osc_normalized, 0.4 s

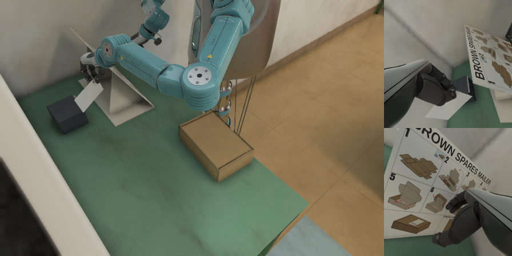R 383 19 163, 5 0 -100, 100 -4 5, 65, tips 15 7 125, 21 87 125, 4 87 126. L 494 237 253, 16 -10 -98, -83 52 -19, 0, tips 16 -40 124, 22 -51 125, 4 -53 125. Base. Camera 254 1029 849, -8 -67 -74, -99 10 2

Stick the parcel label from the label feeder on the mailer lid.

[0.000, 0.000, 0.000, 0.000, 0.000, 0.000, -0.35, 0.000, 0.000, 0.000, 0.000, 0.000, 0.000, 0.000, 0.000, 0.000, 0.000, 0.000, 0.000, 0.000, 0.000, 0.000, 1.00, 0.000, 0.000, 0.000, 0.000, 0.000, 0.000, 0.000, 0.000, 0.000, -0.133, 0.105, 0.024]
